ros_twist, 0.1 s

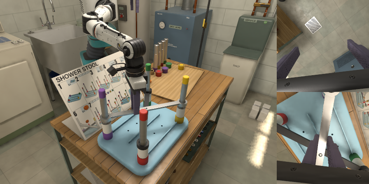R 3 -809 151, 0 0 -100, 9 100 0, 21. L 420 308 341, 0 0 -100, 0 100 0, 128. Base. Camera -195 -1351 618, 30 78 -55, 93 -37 0

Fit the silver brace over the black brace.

right_twist: {linear: {x: -0.004, y: -0.003, z: -0.047}, angular: {x: 0.00, y: 0.00, z: 0.00}}
right_gripper: {position: 0.000}
left_twist: {linear: {x: 0.000, y: 0.000, z: 0.000}, angular: {x: 0.00, y: 0.00, z: 0.00}}
left_gripper: {position: 0.128}
cmd_vel: {linear: {x: 0.000, y: 0.000}, angular: {z: 0.00}}
